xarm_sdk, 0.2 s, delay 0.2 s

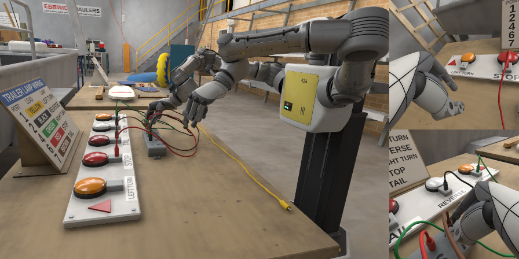R 782 -101 63, 51 28 -81, 49 -87 1, 2, tips 16 36 135, 19 60 136, 7 48 68, -11 46 60. L 695 252 161, 28 -13 -95, -76 -63 -13, 12, tips 15 -31 134, 17 -71 135, 7 -47 80, -11 -43 71. Base. Camera 909 984 370, -29 -91 -29, -96 28 5
right.set_servo_cartesian([782.5, -101.2, 63.1, 179.1, -35.7, 30.1])
right.set_gripper_position(16)
right.move_thumb(16.1, 36.3, 134.7)
right.move_index(18.9, 60.4, 136.0)
right.move_middle(7.2, 48.3, 67.7)
right.move_ring(-11.2, 46.5, 59.9)
left.set_servo_cartesian([695.4, 252.2, 160.7, -172.1, -16.0, -52.5])
left.set_gripper_position(100)
left.move_thumb(15.3, -30.6, 134.2)
left.move_index(16.7, -71.2, 135.3)
left.move_middle(7.2, -46.9, 80.2)
left.move_ring(-10.7, -43.3, 71.0)
base.move(0.0, 0.0, 0.0)

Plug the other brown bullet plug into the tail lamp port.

right.set_servo_cartesian([782.3, -101.6, 59.3, 179.1, -35.6, 30.1])
right.set_gripper_position(0)
right.move_thumb(18.2, 57.5, 127.5)
right.move_index(20.8, 39.5, 128.0)
right.move_middle(7.2, 48.3, 67.6)
left.set_servo_cartesian([694.9, 252.0, 161.0, -172.1, -16.0, -52.5])
left.set_gripper_position(102)
left.move_thumb(15.3, -30.0, 134.3)
left.move_index(16.2, -71.9, 135.3)
left.move_middle(7.1, -47.0, 80.3)
left.move_ring(-10.7, -43.3, 70.6)
